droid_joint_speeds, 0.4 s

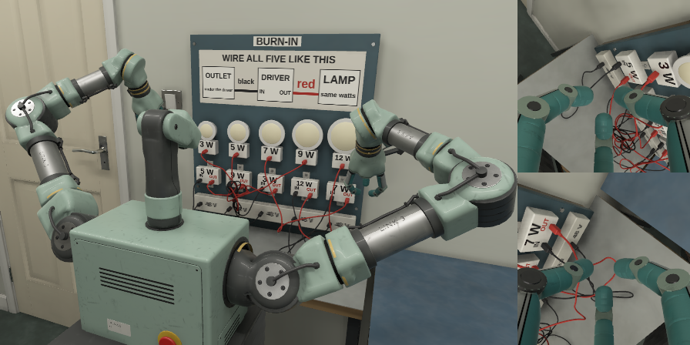R joints 150 60 -117 115 -109 97 19, 474 -325 273, 56 1 -83, -83 -3 -56, 24, tips 0 -20 146, 17 10 147, -17 10 147. L joints 152 50 -113 92 -107 108 4, 500 331 375, 55 0 -83, 83 1 55, 23, tips 0 20 146, 17 -10 146, -16 -9 146. Torso joints 197. Base. Camera -505 -367 583, 91 32 -28, 34 -94 2

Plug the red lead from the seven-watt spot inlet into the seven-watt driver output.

[0.00, 0.00, 0.00, 0.00, 0.00, 0.00, 0.00, 0.83, 0.000, 0.000, 0.000, 0.000, 0.000, 0.000, 0.000, 0.000, 0.000, 0.00, 0.00, 0.00, 0.00, 0.00, 0.00, 0.00, 0.84, 0.000, 0.000, 0.000, 0.000, 0.000, 0.000, 0.000, 0.000, 0.000, 0.000, 0.000, 0.000, 0.000]
